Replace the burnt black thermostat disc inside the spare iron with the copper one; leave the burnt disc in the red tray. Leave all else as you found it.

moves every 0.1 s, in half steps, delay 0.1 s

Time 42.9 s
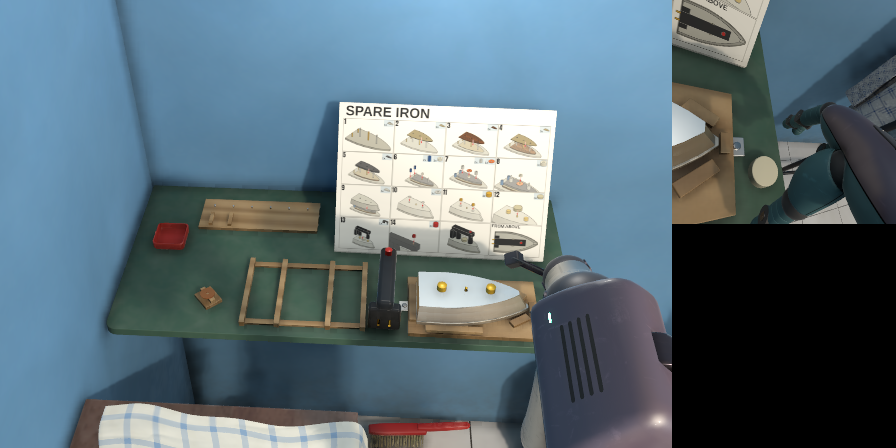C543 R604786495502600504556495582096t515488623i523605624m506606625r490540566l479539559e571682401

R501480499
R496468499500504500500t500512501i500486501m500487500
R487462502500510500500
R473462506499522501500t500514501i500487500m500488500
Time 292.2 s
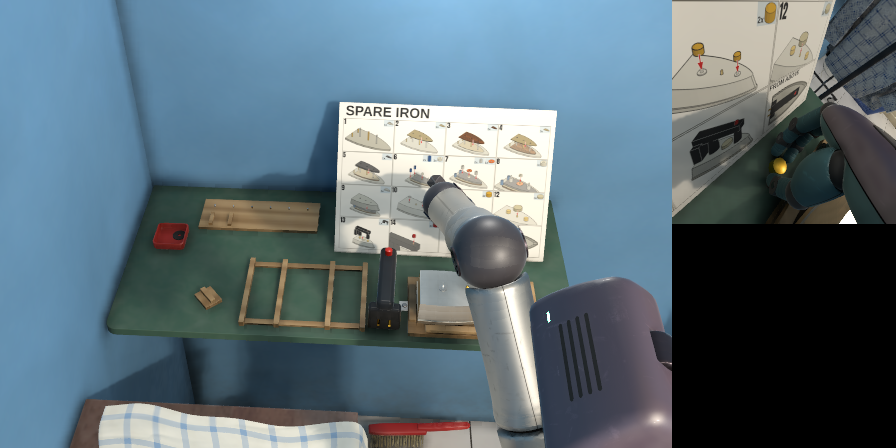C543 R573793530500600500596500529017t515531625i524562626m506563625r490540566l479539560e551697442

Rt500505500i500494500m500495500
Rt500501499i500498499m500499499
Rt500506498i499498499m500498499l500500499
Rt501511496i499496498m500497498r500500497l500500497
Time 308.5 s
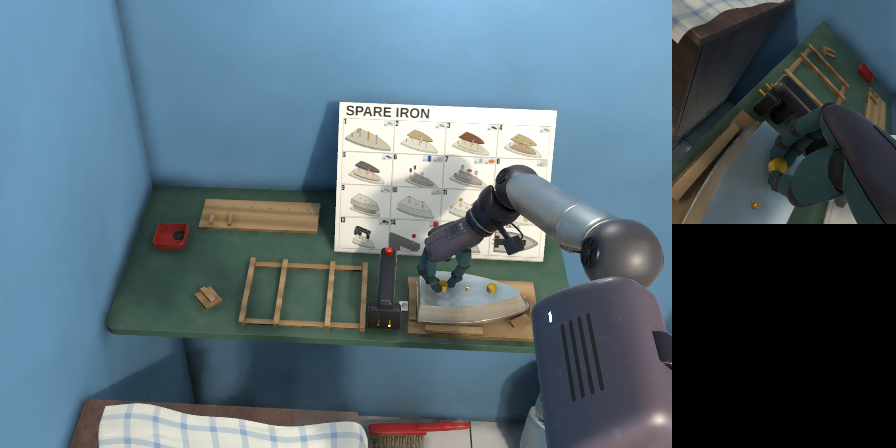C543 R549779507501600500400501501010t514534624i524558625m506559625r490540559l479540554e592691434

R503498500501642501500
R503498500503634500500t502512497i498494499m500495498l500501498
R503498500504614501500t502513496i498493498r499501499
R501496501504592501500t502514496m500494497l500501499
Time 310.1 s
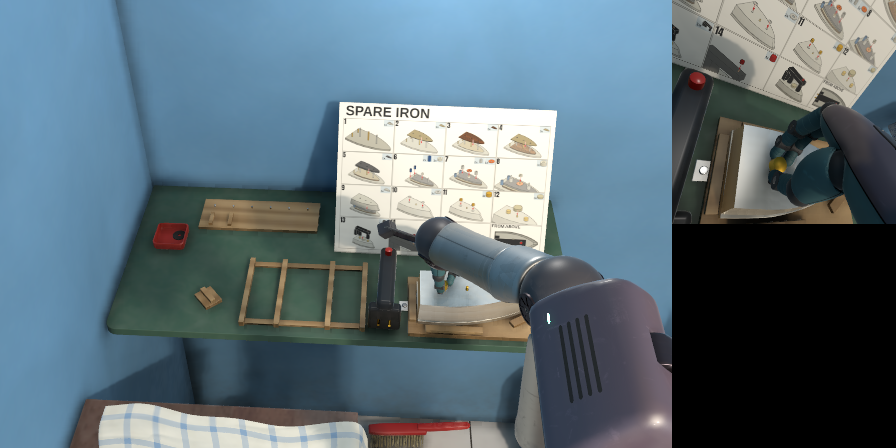C543 R549779506499600499551501586010t515534624i524559626m506559625r490543556l478542551e567683409

R503498500501646499500t502511497e401536581
R501498499501648499500t502513496i498494498
R503498497500648500500t502515495m500495498
R503498497500650500500i498494498
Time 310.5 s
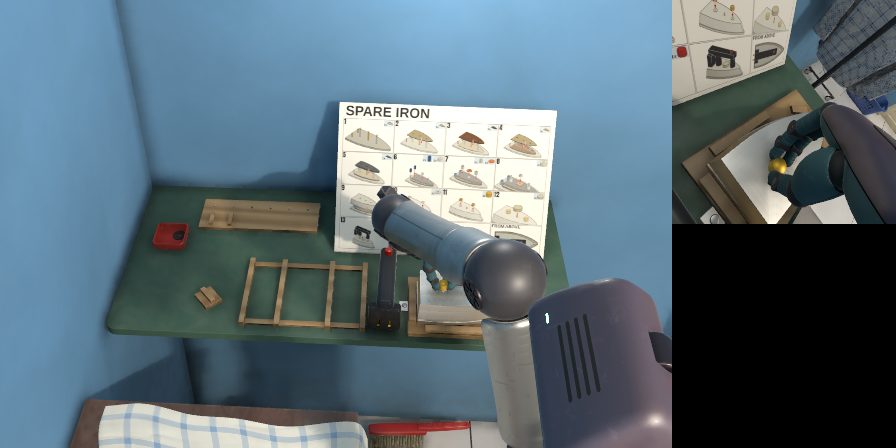C543 R549779507500600501597500523010t515533624i524558625m506559625r490543556l478542551e552687421

R504498498499650501500
R504498498499640501500t502510497i499495498m500496498
R503498500499600501500t501503499i500499499m500499499
R503498500499556501500t500499500i500502500m500501500
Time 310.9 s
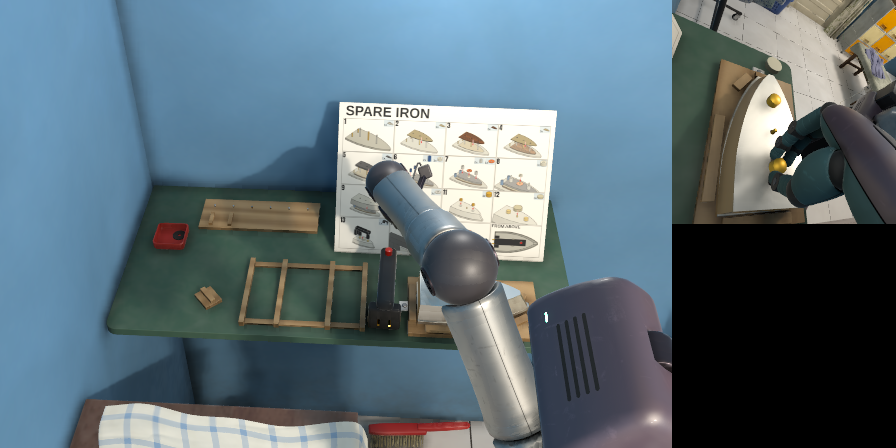C543 R549779507501600501584500446010t514533624i524558625m507559625r490543556l478542551e541697436

Rt501497500i500504500m500503500
Rt501495500i500507500m500505500
R503500500500502503500t501493500i500508500m500508500r500499502l500499501
R501500499t501496500m500506500r500498506l501498505
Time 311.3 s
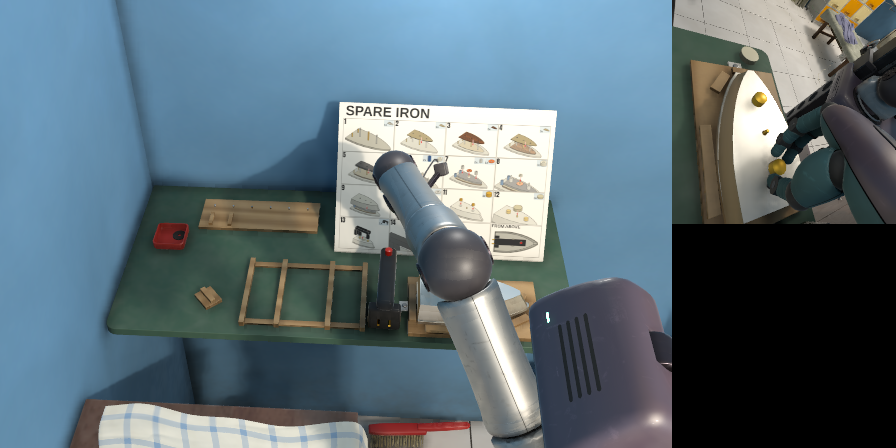C543 R549778507501600501574500433019t515529624i524563625m507563625r490543556l478542551e540700440

Ri500503500r500499505l500498504
Rr501497505l501498506
R501500499500492500500r501498504
R501500499500476500500l501500504
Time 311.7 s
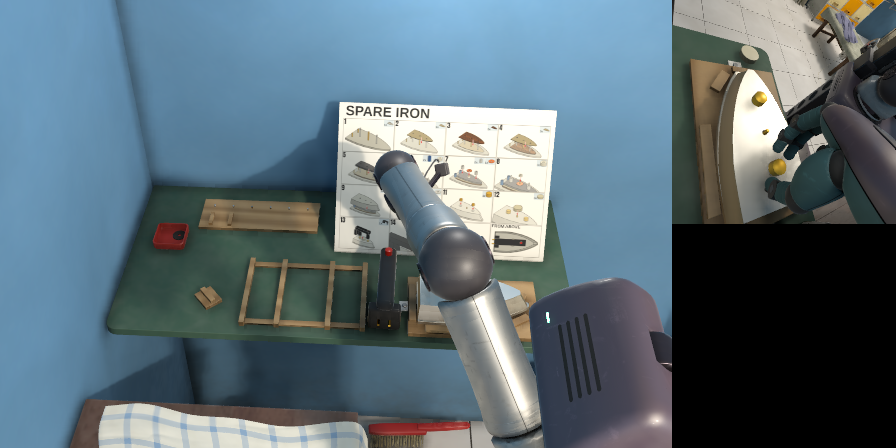C543 R549779507500600501574500433027t515526624i524567625m507568625r490540562l478539557e540700440

R501500499500444500500r500500502l500500502
R501500499500408500500
R500500497500378500500r499501501e540446423
R499498499500362500500
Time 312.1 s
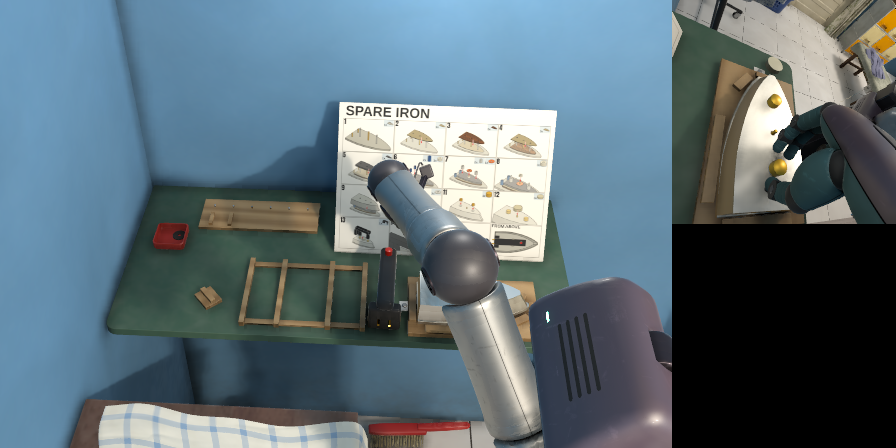C543 R549779507500600500592500461027t515526624i524568625m507568625r491539565l478539559e541697436

R499498499500354500500r500501501
R499498499501352499500
R500498497501352499500
R500498497501352499500
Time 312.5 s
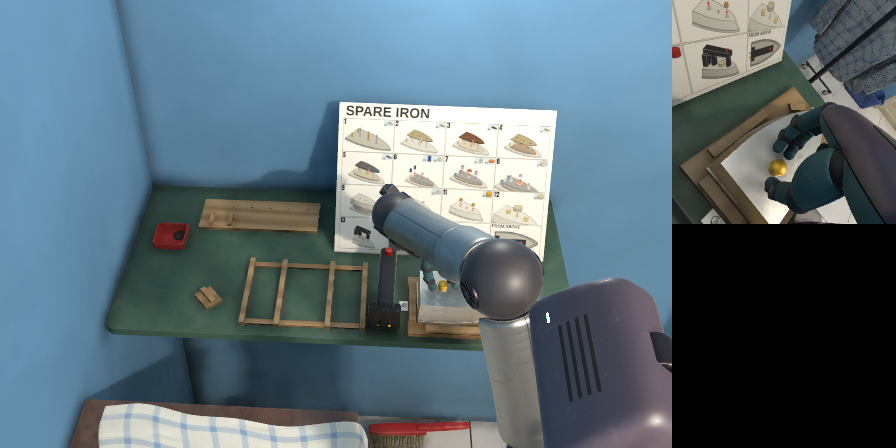C543 R549779507499600500587501548027t515526624i524568625m507568625r490540566l478539559e555686418

R500498497501362499500
R500498497503376500500
R500498497503388500500
R501498499503404500500
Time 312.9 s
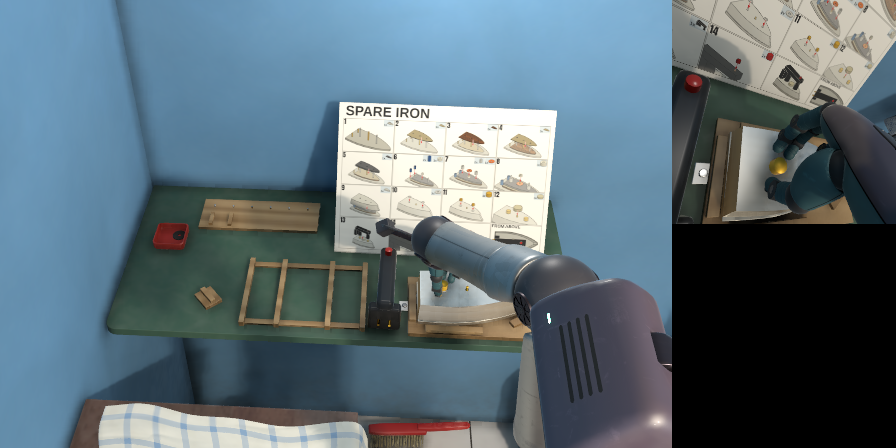C543 R549779506500600499533501594027t515526624i524568625m507568625r490540566l478539559e567682408

R503496500503418500500e536496484
R504496501503430500500
R506498503501436501500
R504498501501438501500
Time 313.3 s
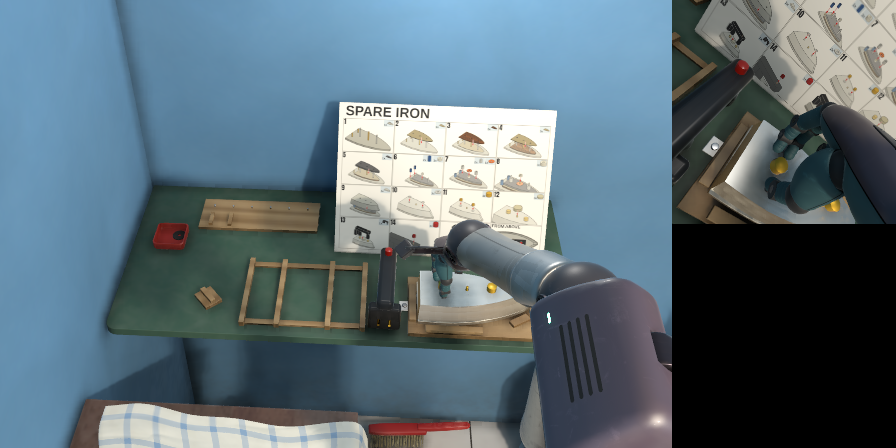C543 R549779506500600499495501600027t515526624i524568625m507568625r490540566l478539559e571682406

R504498501503436500500e523502513
R501498501503432500500
R503498500503430500500e534504528
R501496501501426501500
